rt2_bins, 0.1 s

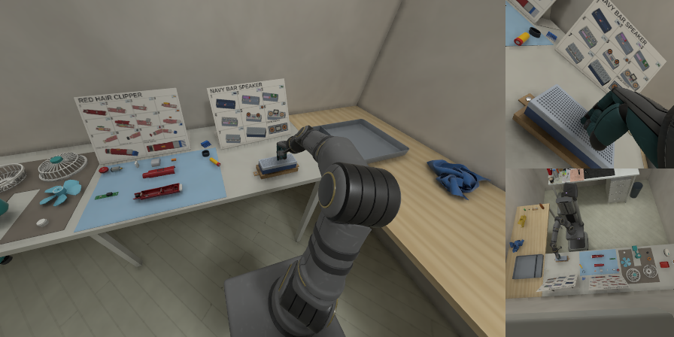R 525 -127 68, 8 10 -99, 100 0 8, 0, tips 17 37 68, 15 40 104, 5 37 62. Base. Head -16 44. Camera 17 136 549, 69 -20 -69, -27 -96 0

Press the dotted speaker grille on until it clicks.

0 127 125 144 134 130 127 255 128 128 128 128 130 128 128 128 128 128 128 128 128 128
